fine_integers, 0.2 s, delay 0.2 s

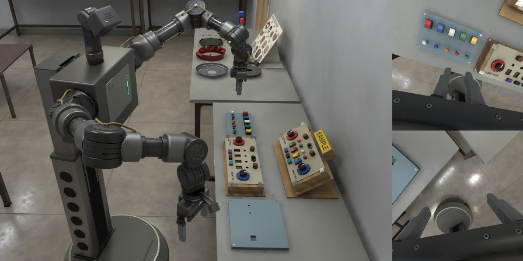R 534 -404 179, 0 0 -100, -32 -95 0, 110. L 545 442 234, 0 -1 -100, 32 -95 1, 27. Camera 738 -1207 1069, -20 82 -54, 97 24 0
53449,-40408,17934,30978,-5169,81,11000,54509,44193,23352,30947,5039,-84,2700

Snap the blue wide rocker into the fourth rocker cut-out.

53480,-40386,17912,30969,-5188,67,11000,57923,53148,15184,31210,3595,50,2700
